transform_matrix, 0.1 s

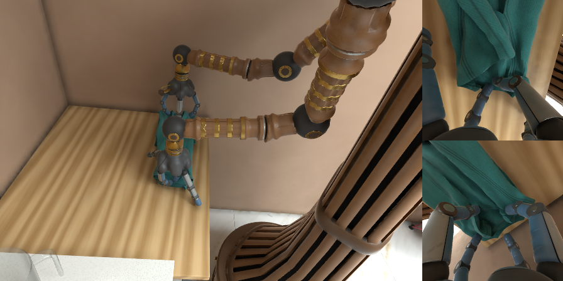R 701 0 94, 0 0 -100, 64 -77 0, 86, tips 0 -53 179, 53 -1 179, 0 53 179, -53 0 179. L 471 276 20, 9 -9 -99, -9 -99 8, 4, tips 0 12 179, 146 0 157, 0 -11 179, -144 0 159. Camera -21 806 827, 42 -65 -63, -78 -62 12
right matrix: 0.766 0.643 -0.003 0.701 0.643 -0.766 0.001 0.000 -0.002 -0.002 -1.000 0.094; gripper: 0.086; thumb: 0.000 -0.053 0.179; index: 0.053 -0.001 0.179; middle: 0.000 0.053 0.179; ring: -0.053 0.000 0.179
left matrix: 0.992 -0.094 0.087 0.471 -0.086 -0.992 -0.092 0.276 0.095 0.084 -0.992 0.020; gripper: 0.004; thumb: 0.000 0.012 0.179; index: 0.146 0.000 0.157; middle: 0.000 -0.011 0.179; ring: -0.144 0.000 0.159

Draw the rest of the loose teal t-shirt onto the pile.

right matrix: 0.766 0.643 -0.003 0.701 0.643 -0.766 -0.001 0.000 -0.002 -0.001 -1.000 0.094; thumb: 0.000 -0.052 0.179; index: 0.053 0.000 0.178; middle: 0.000 0.052 0.179; ring: -0.052 0.000 0.179
left matrix: 0.992 -0.092 0.081 0.470 -0.084 -0.992 -0.093 0.277 0.089 0.085 -0.992 0.017; gripper: 0.017; index: 0.146 0.000 0.158; middle: -0.005 -0.024 0.185; ring: -0.146 0.000 0.157
